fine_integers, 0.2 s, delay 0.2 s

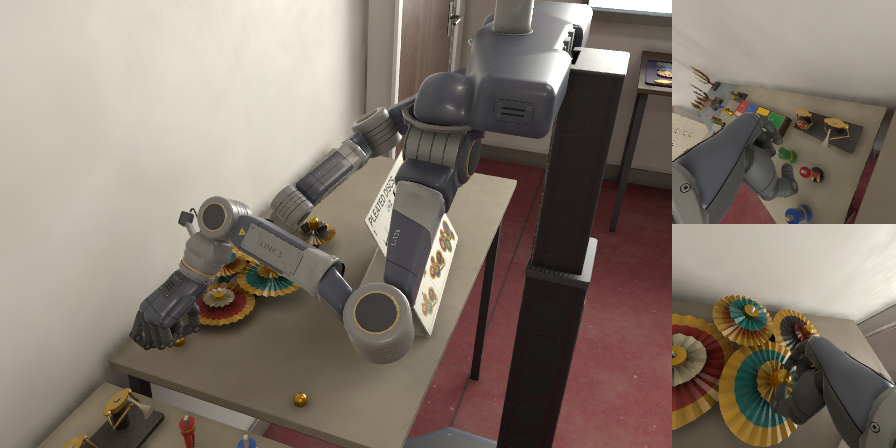R 499 27 867, 0 0 -100, 71 -71 -1, 11, tips 17 28 106, 17 64 108, 7 43 65, -10 41 58, -21 40 53. L 443 482 1003, -1 0 -100, -54 -84 0, 19, tips 16 -23 107, 17 -71 108, 6 -43 74, -10 -40 66, -21 -39 59. Base. Camera -148 1166 1735, 34 -79 -50, -92 -40 0
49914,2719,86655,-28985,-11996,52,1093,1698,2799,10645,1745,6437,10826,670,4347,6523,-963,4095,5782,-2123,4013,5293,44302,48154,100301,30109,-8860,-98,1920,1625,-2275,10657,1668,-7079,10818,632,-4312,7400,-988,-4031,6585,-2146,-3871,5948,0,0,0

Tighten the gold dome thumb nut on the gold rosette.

49818,2842,86544,-31372,-1274,43,0,1772,3396,10393,1855,5571,10442,671,4553,6266,-1060,4219,5608,-2127,4131,5138,44317,48143,100297,30110,-8864,-101,1917,1634,-2277,10658,1664,-7152,10815,633,-4364,7344,-991,-4036,6575,-2078,-3889,5860,4,-9,3
